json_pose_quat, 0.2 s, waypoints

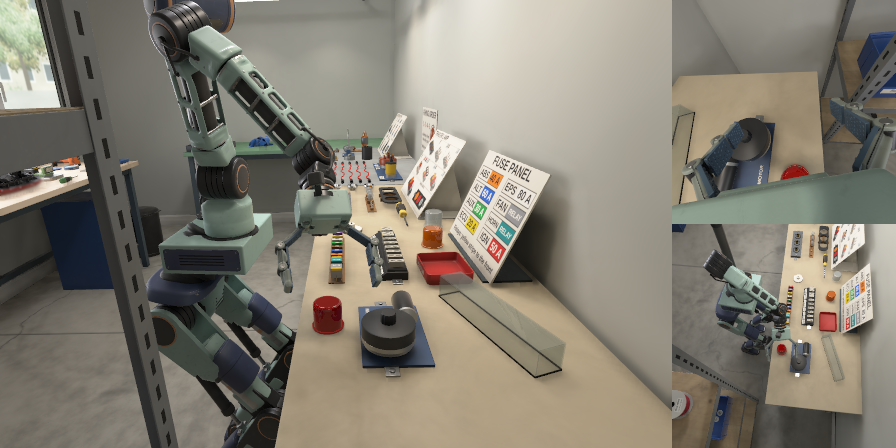R 359 -389 930, 21 -74 -64, -94 -34 8, 138. Camera 436 -971 1239, -11 94 -32, 99 11 -3
{"arm": {"position": [0.359, -0.389, 0.930], "rotation": [0.273, 0.751, -0.505, 0.326], "gripper": 0.138}}

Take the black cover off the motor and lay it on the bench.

{"arm": {"position": [0.429, -0.354, 0.931], "rotation": [0.232, 0.772, -0.442, 0.394]}}
